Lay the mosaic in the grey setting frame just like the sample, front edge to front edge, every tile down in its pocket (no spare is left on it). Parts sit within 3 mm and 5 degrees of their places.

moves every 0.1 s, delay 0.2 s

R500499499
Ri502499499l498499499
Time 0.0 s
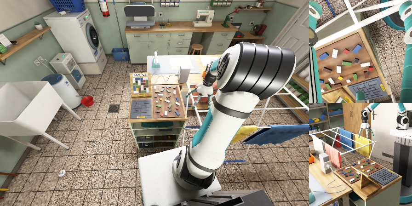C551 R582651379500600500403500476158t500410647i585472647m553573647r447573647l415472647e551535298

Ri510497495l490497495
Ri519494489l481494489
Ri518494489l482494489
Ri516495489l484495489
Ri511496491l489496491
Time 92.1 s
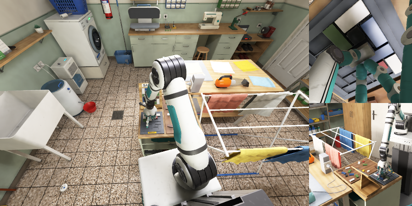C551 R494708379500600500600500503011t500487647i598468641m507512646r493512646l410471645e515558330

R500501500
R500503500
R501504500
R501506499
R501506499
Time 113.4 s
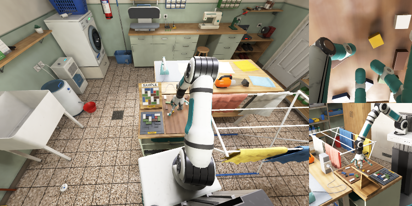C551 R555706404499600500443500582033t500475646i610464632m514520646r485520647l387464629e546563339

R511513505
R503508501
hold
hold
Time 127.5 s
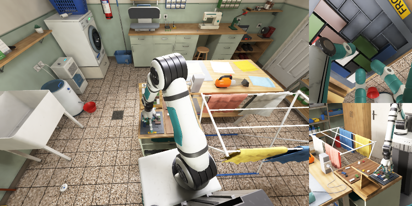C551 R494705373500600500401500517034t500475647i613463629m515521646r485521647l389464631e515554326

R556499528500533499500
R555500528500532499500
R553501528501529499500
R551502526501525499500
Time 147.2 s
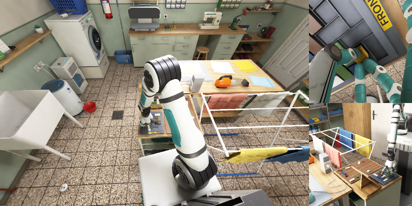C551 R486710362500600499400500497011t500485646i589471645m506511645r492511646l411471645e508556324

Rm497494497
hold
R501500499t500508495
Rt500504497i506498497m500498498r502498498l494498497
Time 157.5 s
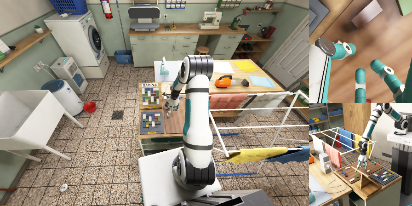C551 R543705402500600500600500490034t500475646i613463629m514520647r485520647l387464629e541563338

R515501557500504499500
R513502554501504499500
R509505546
R507508538502502500500
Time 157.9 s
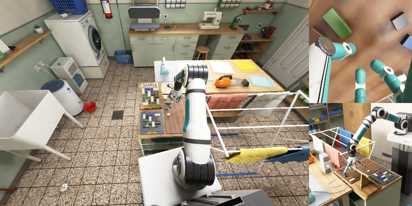C551 R551705428500600499599500483034t500475646i613463629m514520647r485520647l387464629e545579348

R504511523
R502511510
R500507502
hold
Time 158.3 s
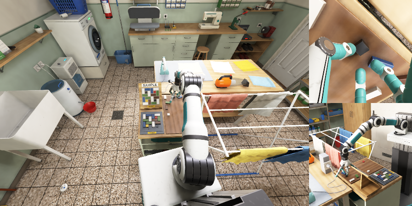C551 R555709444500600499598500480034t500475646i613463629m514520647r485520647l387464629e547597355

hold
R500499499500500500500
hold
hold
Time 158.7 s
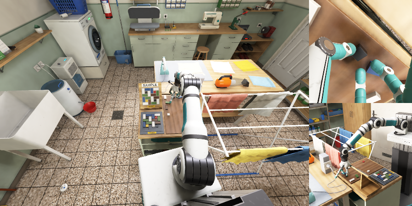C551 R555711445500600500598500480034t500475646i613463629m514520647r485520647l387464629e547599355

hold
hold
hold
R499499498
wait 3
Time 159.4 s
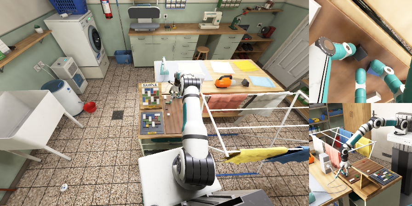C551 R554711445500600500598500480034t500475646i613463629m514520647r485520647l387464629e547599355

R500503499500498500500t500503500m498497500r502497500
R499506499500497500500t500506500m496494500r504495500
Rt500509500m494492500r506492500
R500500500t500510500m497495500r503496500
Rt500505500m496495499r503495499
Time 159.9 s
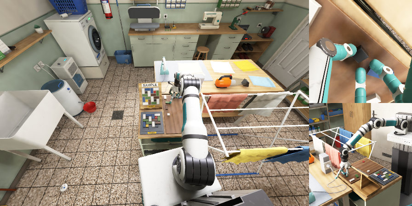C551 R554713445500600500598500482029t500477646i613463629m513518647r487518647l387464629e547600356

Rt500500499m499498499r501499499
Rt500505497i498501502m496494497r504494497l502501502
Rt500507497i496502504m496494497r504494497l505501504
Rt500507497i495502505m495494497r505494497l506502505
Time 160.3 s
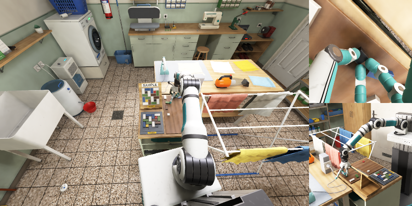C551 R554713445500600500598500482015t500485646i613463629m509513647r491513646l387464629e547600356

Rt500507496i494502505m495493496r505494496l506502505
R500498498t500508495i495501504m495493495r505493495l506502504
R500496498i496501503m494492495r506492495l506502504
R500488498t500510495i495502504l506502504
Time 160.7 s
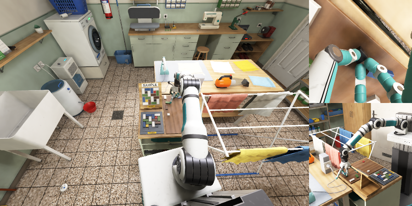C551 R554713445500600500598500482012t500486646i608465634m508511647r491512646l393465634e547600356

R498481494t500511494i494502504m494491494r507491494
R490481479i495502504m493491494l504501503
R482485463t500512493i495501503m493490493r508490493l505501503
R478490452l505502503
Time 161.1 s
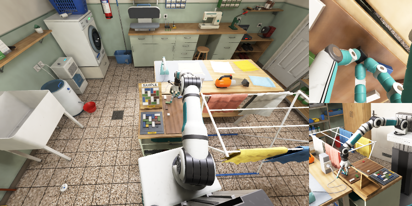C551 R554708444500600500598500482012t500486646i602467638m508511647r491511646l400467638e547596354

R477495445i498500501m493490493l506502503
R476498440499498500500t500511494i497501502m494492494r504492495l505502503
R477499438499497500500t500512493i496502502m493491493r504491494l504501502
R476499437499496500500i497501502m493490493l504501502
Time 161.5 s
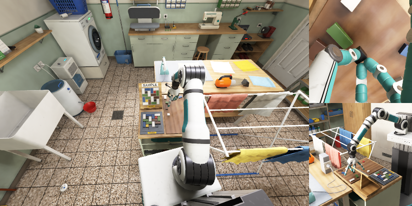C551 R545704425500600501598500482010t500486646i597468641m508511646r494511646l405469642e542575347

R475499437499494501500t500511493i498501501m494492494r503492495l503501502
R473500439500493501500t500509494i498501501m495493495r503493496
R470500441500493500500i499500500
R466500443499493500500t500509495i499500500m495494496r502494497
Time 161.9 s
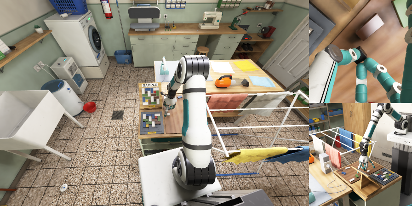C551 R534704398500600501599500489010t500486646i594469643m508510646r494511645l410471644e537560336

R462500447499493500500t500510495i498501501m495493495r503493496
R463501455499495500500t500511494i497501501m494492494r503492495
R466502465499496501500t500512493m493491494r504491495
R475505477t500513492m493491493r505491494
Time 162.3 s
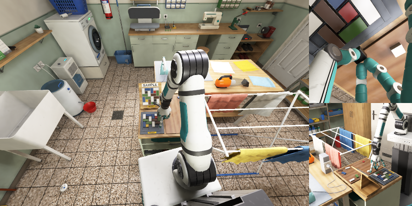C551 R519704374501600501600499500010t500485646i592470644m508510646r494511645l411471645e528552327

R486509487
R495508495t500511494m494492495r503492496
R499503498500499500500t500509495m495494496r502494497
hold
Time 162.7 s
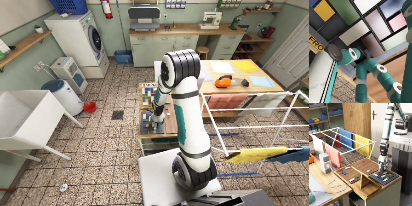C551 R508707363500600500600500503010t500485646i589471645m508510646r494511645l411471645e521551324

hold
hold
hold
hold
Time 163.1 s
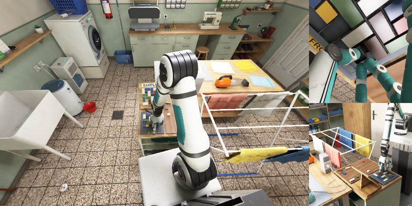C551 R507708363500600500600500504010t500485646i589471645m508510646r494511645l411471645e521552325

R502500500
hold
R502499500
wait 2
R501500500500499500500
R501502501500498500500
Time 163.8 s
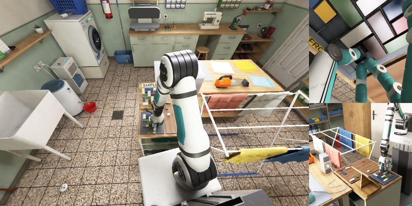C551 R508708363500600500600500504010t500485646i589471645m508510646r494511645l411471645e521552325

R501504501
R501505500500499501500
R501505500
R501506499
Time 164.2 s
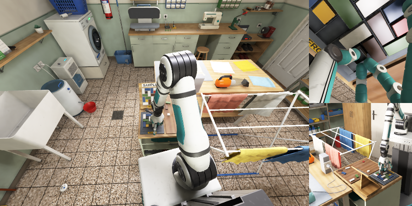C551 R508710363500600500600500506010t500485646i589471645m508510646r494511645l411471645e520553326

R501504499
hold
hold
hold
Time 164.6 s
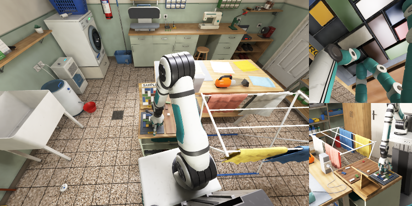C551 R508712363500600500600500506010t500485646i589471645m508510646r494511645l411471645e520554328

R501500499t500507496i502499499m496495496r502495497l498499499
Rt500500498i511497494m501501498r497501499l489496494
R501499499t500492500i516495490m505507500r493507501l487496492
R502496500t500490501i517494489m507510501r492509501l484495490
R504489502i514495489l486496490
R509483505l489497491
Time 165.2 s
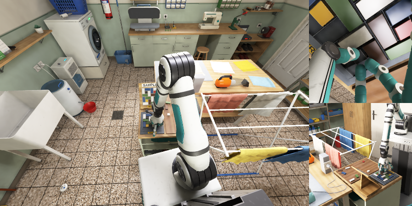C551 R508712363500600500600500506019t500481645i601467638m510514645r490514645l401468639e520555328

R523484517500502500500
R539488530500504500500i504499496
R549493538500505500500i504499496l497499497
R552496540500505500500
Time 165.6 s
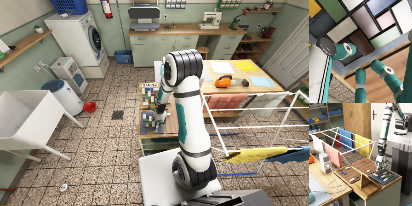C551 R515706369500600500600500504033t500475647i609464633m515520646r486520646l389464631e525551326

R552499541500505499500
R553499541500506499500
R553499541501507499500
R553499541501507499500
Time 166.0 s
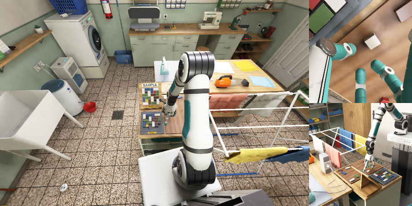C551 R536705387500600499600500497033t500475647i609465633m515520647r486520646l388464630e537555331

R552500541501507499500
R552500541500506500500
R552500540500505500500
R550501539501505499500
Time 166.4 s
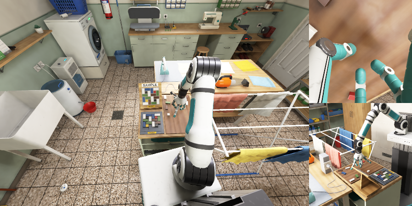C551 R559705405500600500599500486034t500475647i609465633m515520647r486520646l388464630e548563338

R543505533501504499500
R534508526501503499500
R520511516
R508512507
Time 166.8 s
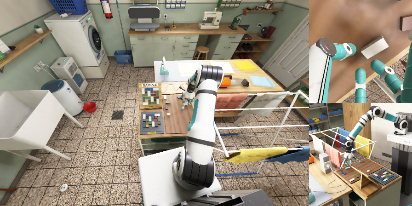C551 R579707420500600499598500480034t500475647i609465633m515520647r486520646l388464630e559576345

R502508501
hold
hold
R499499499
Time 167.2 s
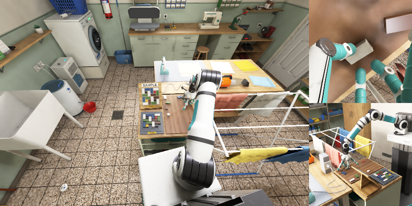C551 R583711424500600500598500479034t500475647i609465633m515520647r486520646l388464630e562583348

hold
hold
R498499498
hold
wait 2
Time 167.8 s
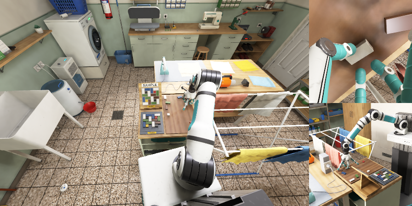C551 R583711424500600500598500479034t500475647i609465633m515520647r486520646l388464630e561583348

R499503499500498501500t500504500m498497500r501498500l499499499
R499506500500497500500t500507500m496495500r503495500
R499505500500498500500t500510500m494492500r505492500
Rt500505500m497496500r506492500
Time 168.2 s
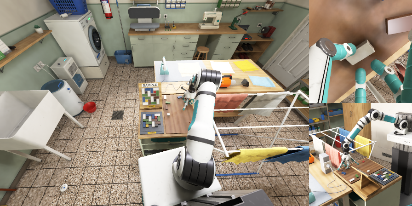C551 R583711424500600500598500480032t500476647i609465633m515520647r486520646l388464630e562584348

R500499498t500505500m497495500r503496500
Rt500504498m498497498r501499498
Rt500506496i502499498m497496497r502497497l502501502
Rt500508496i501500500m496494497r503495497l503501503
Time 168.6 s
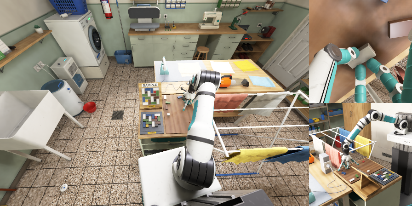C551 R582713424500600500598500482018t500484647i609465633m510514647r490514647l387463629e562585348

Rt500506497i499500501m496494497l505502504
R500499499t500507497i498501502r504494497l505502504
R500498499t500508496i497501503m496493496r504493496l504502504
R500496499t500509496m496492496r504493496l506502505
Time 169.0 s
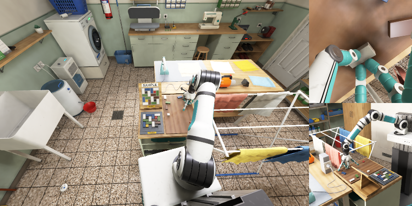C551 R582713424500600500598500482013t500487645i609465633m508513646r491513646l391464632e562585348

R499488499500499500500t500510495i497501502m496492495r504492496l506502505
R495481496500498500500t500511494i497501502m495491495l504501503
R480481486500493500500t500512493i496501503r504492495
R464485474500487500500i494502504m495490494r505491494
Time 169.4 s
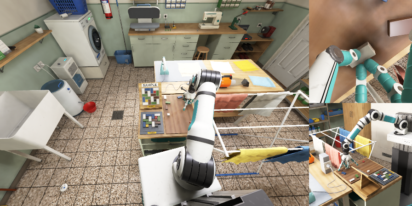C551 R582711424500600500598500483012t500487646i605466636m507512646r493512646l397467638e561583347

R452490467500482500500t500513492i494502504l502501501
R448495464500477500500t500514492m495490494r505490494l503501502
R447498463500473500500i495502503l504501502
R447499463500471500500l505501503
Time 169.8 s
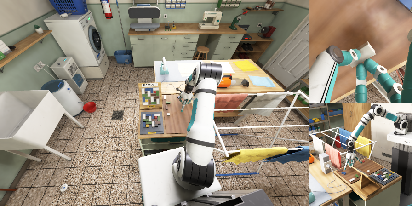C551 R569705415500600500600500500011t500487646i599468640m507512646r493512646l399467639e554571343

R447499463499469500500
R447499463499468501500i497501501l504501502
R447499463499467501500
R448499463500466500500t500513492i497501501l502501501
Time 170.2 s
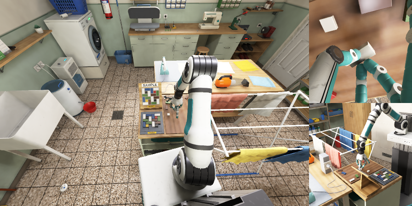C551 R546704399501600501591499542011t500487647i595470643m507512646r493512645l404469642e543561337

R448499463500467500500i497501501l503501501
R448499463499468501500
R448499463499469501500
R448500463499470501500l502501501
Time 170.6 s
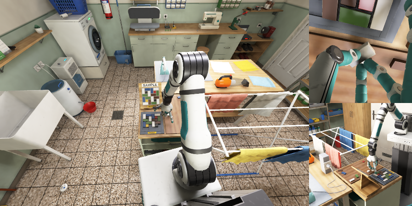C551 R522704383501600501558499581011t500487647i591471644m507512646r493512645l408470644e530554330

R449500464500474501500
R451500466500477501500
R458501470499482501500
R466503476499488501500
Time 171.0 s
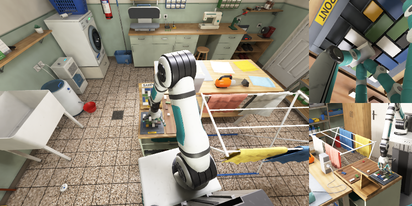C551 R500704367501600500518500598011t500487647i589471645m507512646r493512645l411471645e518551323

R479507485500493501500
R490509492500497501500
R498506497
hold
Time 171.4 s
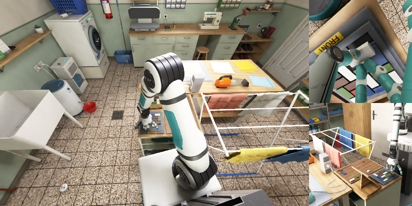C551 R485706357500600500497500600011t500487647i589471645m507512646r493512645l411471645e509552320

R501499499
hold
hold
hold
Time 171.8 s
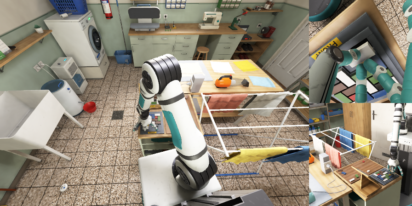C551 R483708356500600500496500600011t500487647i589471645m507512646r493512645l411471645e507553320

R502499500
R503499500
hold
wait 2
R501500499
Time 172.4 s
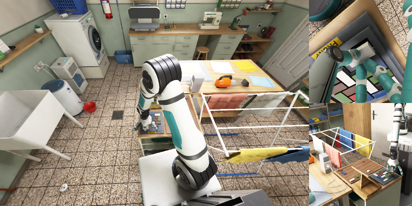C551 R484708357500600500497500600011t500487647i589471645m507512646r493512645l411471645e508553320

R501501499
R501503499500499500500
R501505499
R501506499500500500500
R501506499
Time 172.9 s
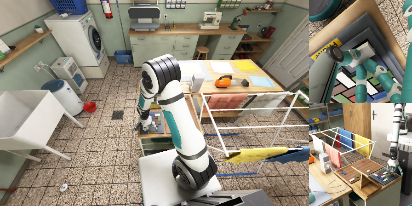C551 R484709356500600500496500600011t500487647i589471645m507512646r493512645l411471645e507554321

R501504500
hold
R502499499
hold
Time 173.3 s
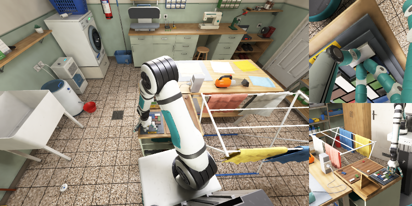C551 R484712356500600500496500600011t500486647i589471645m507512646r493512645l411471645e506556322

Rl499500500
R501500499t500508494i506498497m498495496r502495496l494498497
Rt500497498i513496493m504502499r496503499l487496492
Rt500490500i517494489m508508501r493508501l483494489
R502496500t500488501m508509502r492509502
R504489501500502500500t500491502i510496492r495506502l489496492
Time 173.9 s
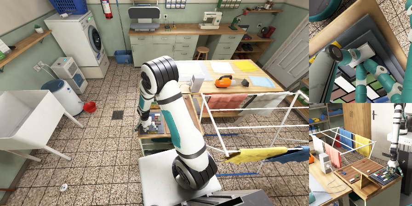C551 R484712356500600500496500600012t500486645i595469642m507512645r493512644l406469642e506556322

R511483502500506500500t500497501i507498495l492498494
R530483505500516500500i505499496m501501500
R549487508500528500500i503499498
R558493510500540500500
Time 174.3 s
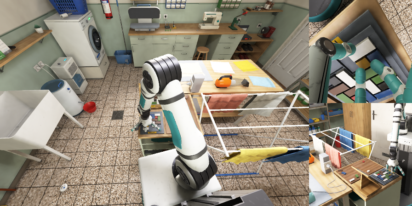C551 R486708357500600500500500600034t500475647i610464631m515520647r486520646l389464631e509553320

R560497511500546500500l498499498
R559499511500549499500
R556499514500549499500
R554499522500549499500l500500499
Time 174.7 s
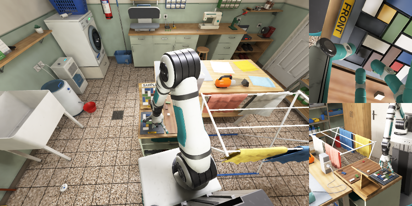C551 R509705361499600500552501585034t500475647i612463629m515520647r486520646l388464631e522549322

R551499532500547499500
R539500546501540499500l499500499
R524500558501530499500l498499498
R506500564500517499500
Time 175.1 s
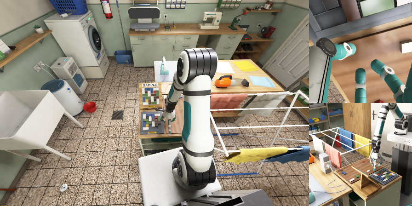C551 R532704371499600499596501529034t500475647i613463629m515520647r486520646l389464631e536550327

R494501562l497499497
R487505553
R486508541
R490511524
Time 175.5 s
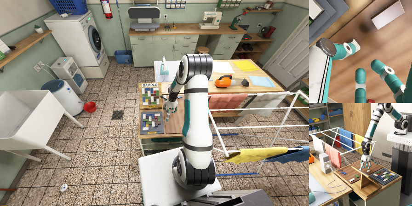C551 R536705397500600499600500500034t500475647i613463629m515520647r486520646l389464631e538560337

R495512511
R499508503
hold
hold
